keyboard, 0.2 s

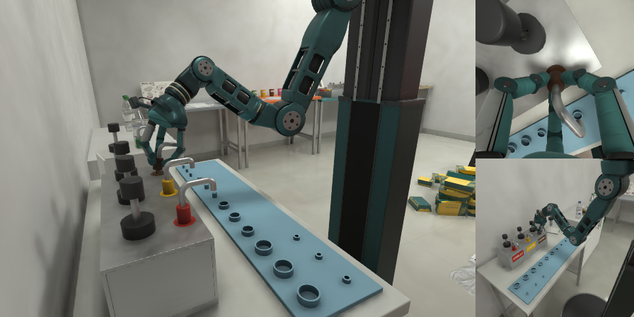R -205 209 649, -30 95 -6, 60 24 76, 18, tips 0 -16 152, 16 9 152, -15 9 151. Base. Camera 376, -1 31 95, 100 4 0

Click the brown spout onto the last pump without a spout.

> a3 f2 s1 i2 l5 x15
